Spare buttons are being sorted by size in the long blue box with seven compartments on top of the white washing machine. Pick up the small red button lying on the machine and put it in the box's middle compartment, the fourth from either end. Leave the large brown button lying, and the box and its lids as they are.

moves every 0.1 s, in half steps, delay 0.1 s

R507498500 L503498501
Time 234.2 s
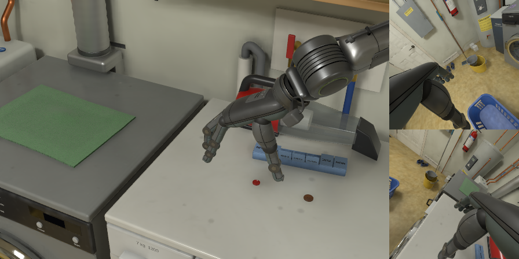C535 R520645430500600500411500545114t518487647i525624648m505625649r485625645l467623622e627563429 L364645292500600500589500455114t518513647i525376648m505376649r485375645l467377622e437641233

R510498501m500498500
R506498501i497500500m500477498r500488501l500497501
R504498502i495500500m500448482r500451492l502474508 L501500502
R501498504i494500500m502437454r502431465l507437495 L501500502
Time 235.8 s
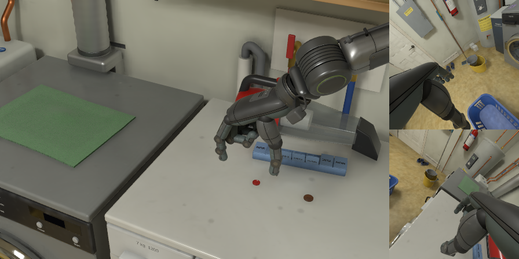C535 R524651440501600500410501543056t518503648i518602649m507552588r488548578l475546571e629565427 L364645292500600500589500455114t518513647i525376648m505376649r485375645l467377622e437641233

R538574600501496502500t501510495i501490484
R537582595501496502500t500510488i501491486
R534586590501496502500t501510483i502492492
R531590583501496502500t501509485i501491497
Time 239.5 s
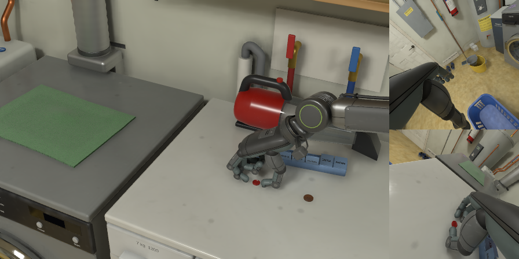C535 R534694471500600500407500537014t520533628i521579629m507552588r488548579l475546571e624615415 L364645292500600500589500455114t518513647i525376648m505376649r485375645l467377622e437641233

R503508501t500505500i500496501
R503506501
R506504501i500497501
Ri500496501
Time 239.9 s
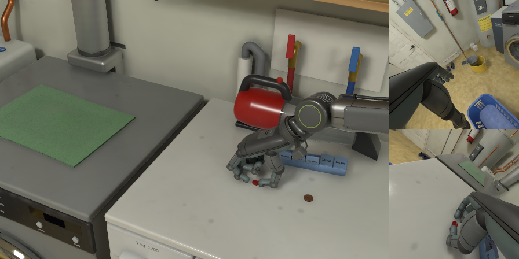C535 R533694472500600500407500537009t520537627i521575628m507551588r488548579l475546571e623615415 L364645292500600500589500455114t518513647i525376648m505376649r485375645l467377622e437641233

R507504500
Rt500501500i500496501
Rt500502501i500496501
Rt500503501i500496501
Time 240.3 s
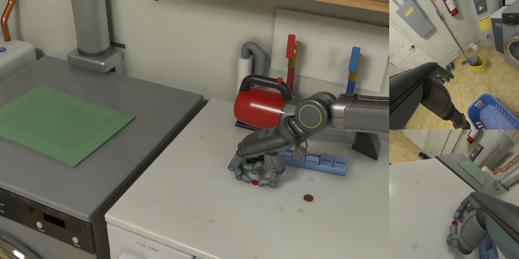C535 R533694471499600500407499537005t520539628i521572629m507551588r488548579l475546571e623615415 L364645292500600500589500455114t518513647i525376648m505376649r485375645l467377622e437641233

Rt500503500i500496501
R506504501t500500499i500499500
Rt501502498i501497498m500500498r500500498l500500498
R506504501t501503498m500500496r500500496l501500497
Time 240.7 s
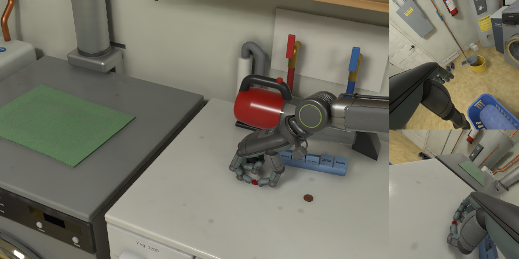C535 R533693471500600500407500537004t520539628i522570629m507551588r488548579l475546571e623615415 L364645292500600500589500455114t518513647i525376648m505376649r485375645l467377622e437641233

Rt501504499i501496499
R504502499m500500496r500500496l501501497
Rm500500496r500500497l501501497
Rm500500496r500500497l500501497
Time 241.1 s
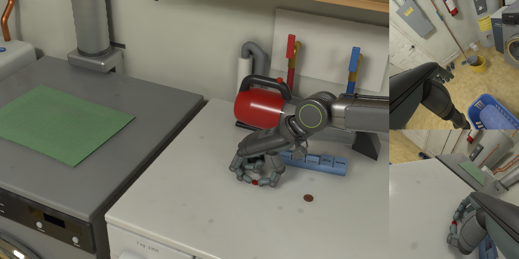C535 R533693472500600500407500537004t521539628i522570629m507552583r488548574l475547567e623615415 L364645292500600500589500455114t518513647i525376648m505376649r485375645l467377622e437641233

Rt500504498m500500496r500501497l500500497
hold
R504498499m500501498r500501498l500501498
R504492499
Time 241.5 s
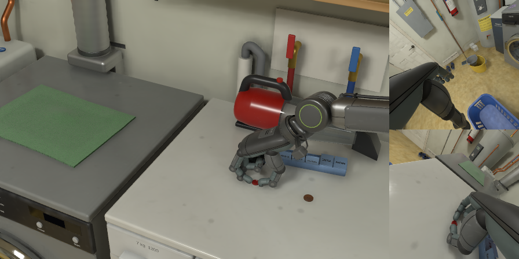C535 R533693471500600500407500537004t521539628i522570629m507552578r489548570l475547564e624615415 L364645292500600500589500455114t518513647i525376648m505376649r485375645l467377622e437641233

R507476503500498500500m500501499r499501498l500501499
R512460507
R526444517500496500500
R542436527
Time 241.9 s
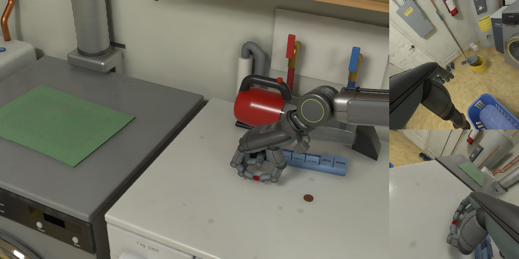C535 R534689472500600500407500537004t521539628i522570630m507553577r488549569l474549562e625612416 L364645292500600500589500455114t518513647i525376648m505376649r485375645l467377622e437641233

R561434541500496500500
R580438555498496501500
R590450563498496501500
R594464565500496500500
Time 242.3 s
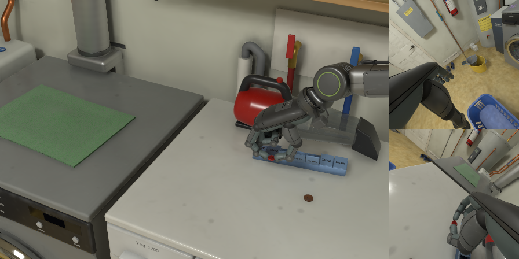C535 R544679479500600500406500534004t521539628i522570630m507553577r488549568l474549562e630597420 L364645292500600500589500455114t518513647i525376648m505376649r485375645l467377622e437641233

R587478558500496500500
R574490549500496500500
R556498537500496500500
R539504527
